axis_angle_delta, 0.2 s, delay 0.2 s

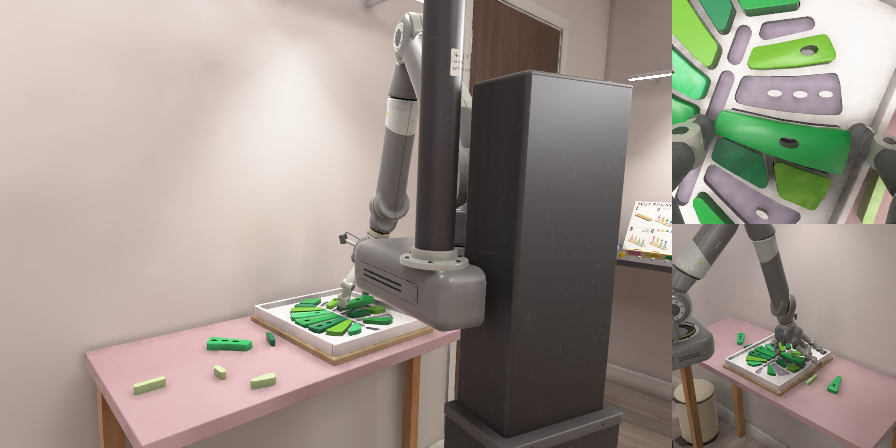R 521 -23 916, 29 18 -94, 57 -82 1, 111, tips 0 -69 175, 30 126 156, 0 65 178, -30 125 157. Base. Camera -535 515 1259, 91 -41 -12, -41 -91 1

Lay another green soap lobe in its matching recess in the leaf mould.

position: 0.0 -0.1 -0.4; rotation: -0.22 0.93 -0.31 0.4; gripper: 9.6; thumb: 0.0 0.8 0.1; index: 0.0 -0.1 0.1; middle: 0.0 -1.4 0.1; ring: 0.0 0.3 -0.3
base: 0.0 0.0 0.0
